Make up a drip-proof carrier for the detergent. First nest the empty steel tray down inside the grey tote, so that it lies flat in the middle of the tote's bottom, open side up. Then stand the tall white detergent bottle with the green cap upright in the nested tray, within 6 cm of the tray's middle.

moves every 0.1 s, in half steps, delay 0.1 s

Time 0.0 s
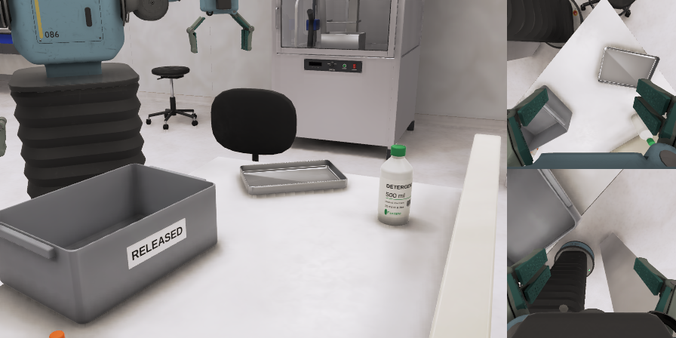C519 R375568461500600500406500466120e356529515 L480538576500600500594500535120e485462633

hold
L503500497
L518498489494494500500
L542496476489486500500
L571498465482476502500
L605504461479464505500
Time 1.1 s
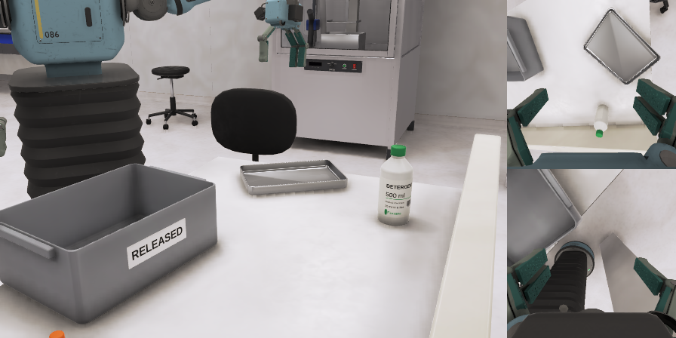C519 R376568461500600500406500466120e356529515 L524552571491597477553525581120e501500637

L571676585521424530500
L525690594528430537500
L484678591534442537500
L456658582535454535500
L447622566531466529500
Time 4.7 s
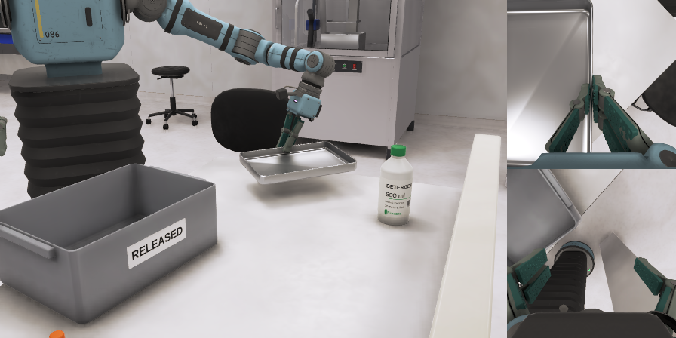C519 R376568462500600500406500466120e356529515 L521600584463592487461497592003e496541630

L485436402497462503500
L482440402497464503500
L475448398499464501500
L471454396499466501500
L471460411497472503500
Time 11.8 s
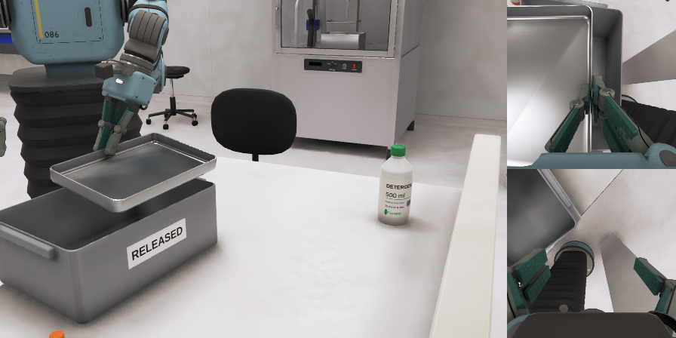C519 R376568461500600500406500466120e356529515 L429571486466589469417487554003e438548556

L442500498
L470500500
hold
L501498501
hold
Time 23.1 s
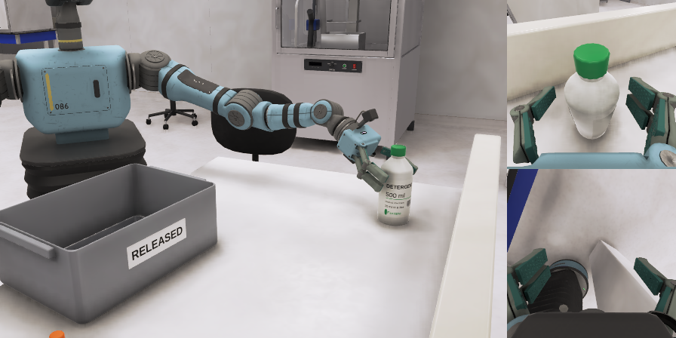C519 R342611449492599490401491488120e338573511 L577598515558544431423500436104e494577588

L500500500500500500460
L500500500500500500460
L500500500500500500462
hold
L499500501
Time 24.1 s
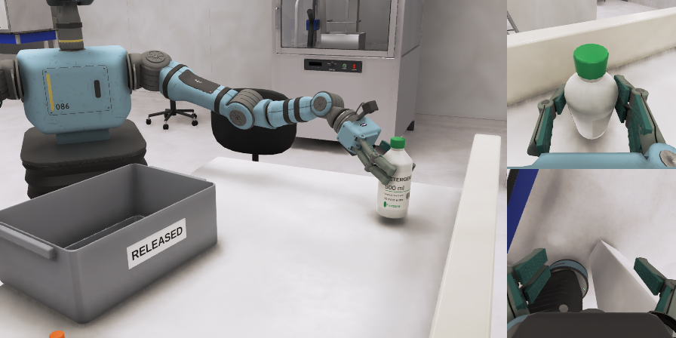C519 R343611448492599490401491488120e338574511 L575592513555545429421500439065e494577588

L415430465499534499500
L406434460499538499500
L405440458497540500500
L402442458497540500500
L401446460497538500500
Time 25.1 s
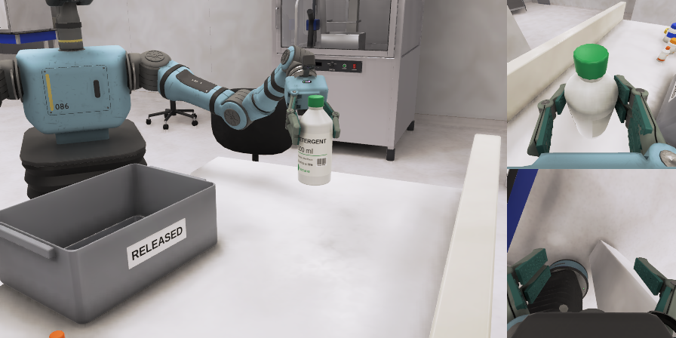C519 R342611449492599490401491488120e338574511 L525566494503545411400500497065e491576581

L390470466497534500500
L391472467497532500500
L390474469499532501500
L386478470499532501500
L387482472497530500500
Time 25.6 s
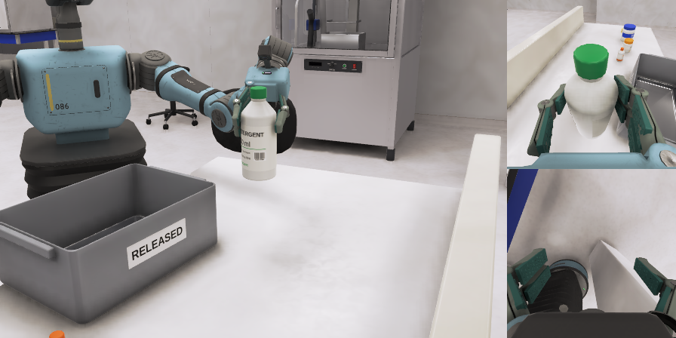C519 R342611449492599490401491488120e338574511 L497560485478545413403500524065e484575571

L386484473497530500500
L387486475500530500500
L389490476500528500500
L386496476499528501500
L385498478499528501500
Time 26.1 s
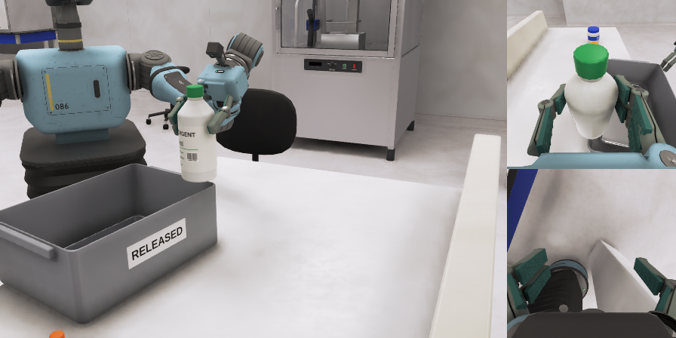C519 R342611449492599490401491488120e338574511 L471558479460545420411500545065e475575563

L387502480499526501500
L389502482499526501500
L392506484500526500500
L409504487500522500500
L427502490499516501500
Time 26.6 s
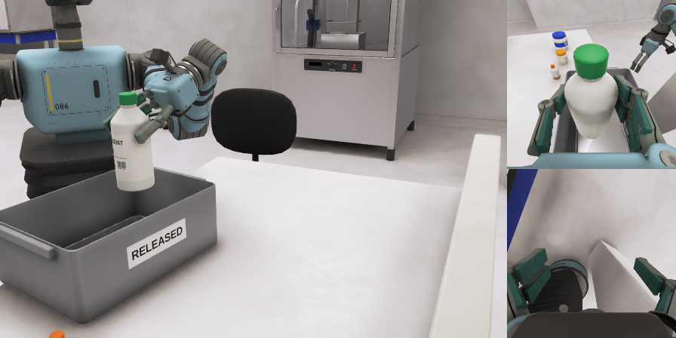C519 R342611448492599490401491488120e338574511 L443560473443545431423500564065e461576554

L453498495499510501500
R500498503 L479498499
hold
hold
hold
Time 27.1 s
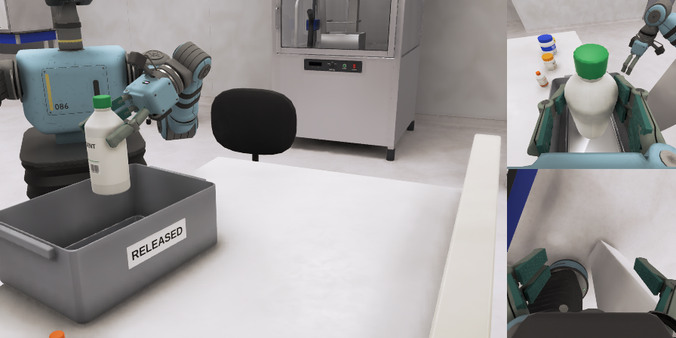C519 R342611449492599490401491488120e338574511 L435561471439544435427500568065e455575552

hold
L499496504
hold
L500496503
hold
hold
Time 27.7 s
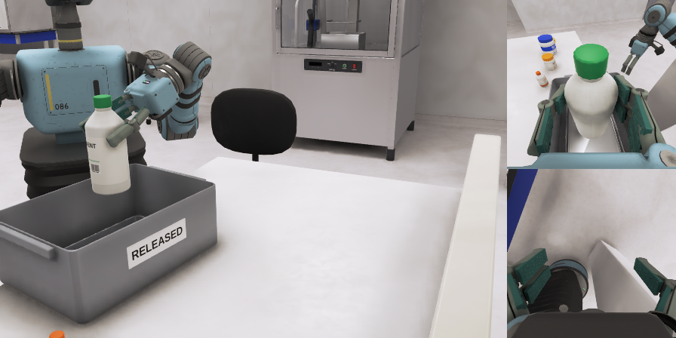C519 R342611449492599490401491488120e338574511 L435561472439544435427500568065e455575552

L500516503
L499542504
L499572504
L499590504500502500500
L499600504
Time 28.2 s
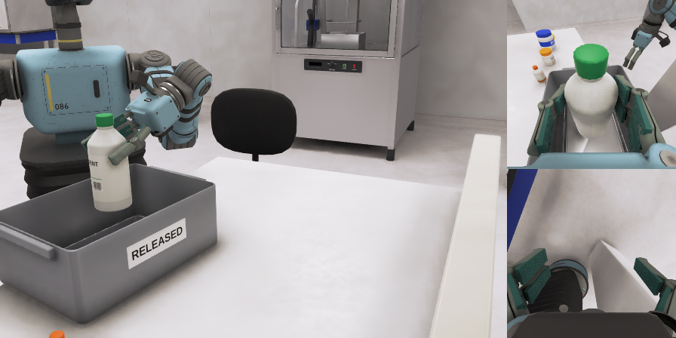C519 R342611449492599490401491488120e338574511 L435572472439544434427500568065e454582554

L499596504
L499580504
L499560504
L500540503
L500528503
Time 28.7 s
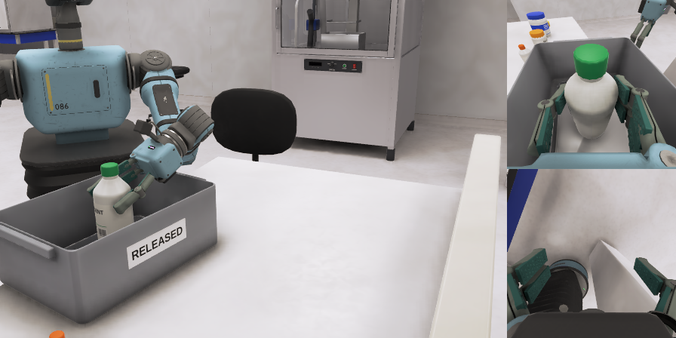C519 R342611449492599490401491488120e338574511 L435593472438544435427500569065e452595560

L500514503
L500504503499500499533
hold
hold
hold
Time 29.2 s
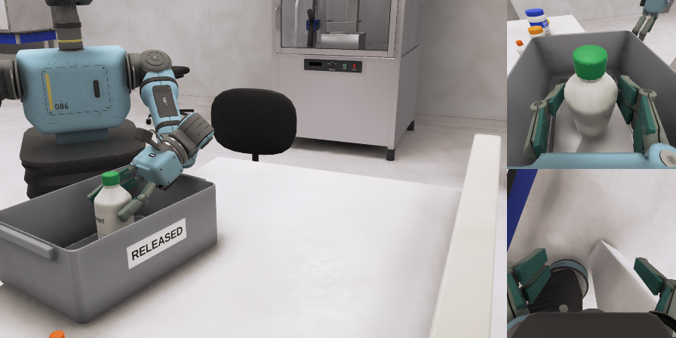C519 R342611449492599490401491488120e338574511 L435596472438544434427501569085e452597561

L500502500
hold
hold
hold
L499482501
L500462500
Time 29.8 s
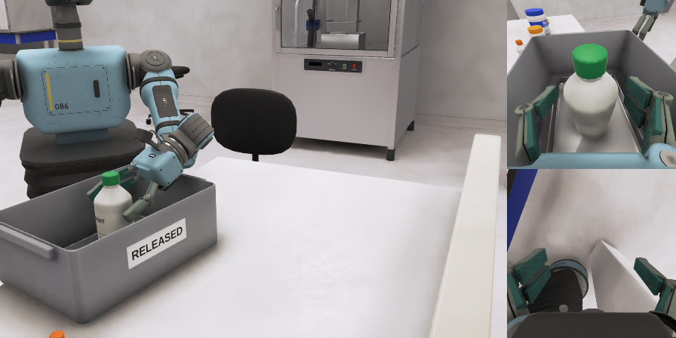C519 R342611449492599490401491488120e338574511 L435596472438544434427501569098e452596561

L500438500
L500420500
L500410503
L499404501
L500406500
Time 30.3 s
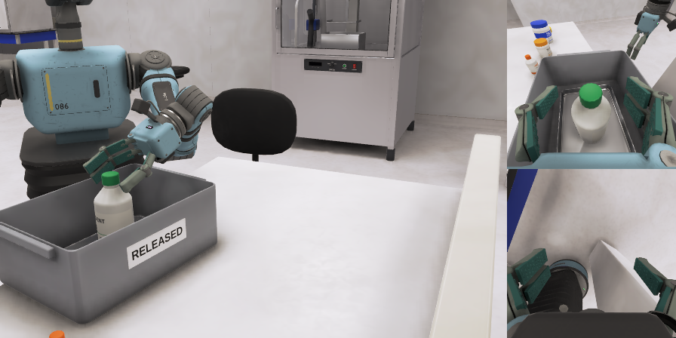C519 R342611449492599490401491488120e338574511 L435580472439544434427501569098e453589557

L500412500
L500430500
L500450500
L500474500
hold
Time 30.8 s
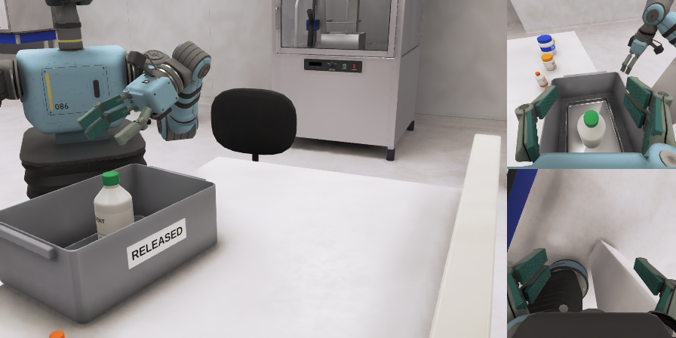C519 R342611449492599490401491488120e338574511 L435560472438544435427501569098e455575552

hold
hold
hold
hold
L500500500
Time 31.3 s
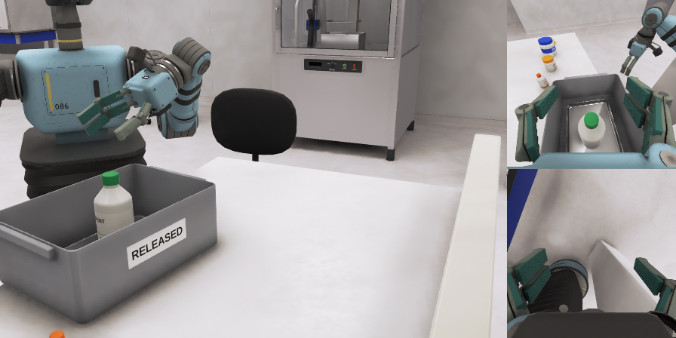C519 R342611449492599490401491488120e338574511 L435559472438544434427501569098e455574552

hold
hold
L500500500
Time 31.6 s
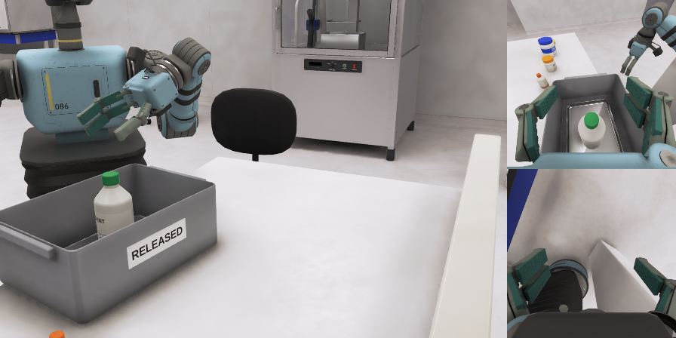C519 R342611449492599490401491488120e338574511 L435559472438544434427501569098e455574552

done
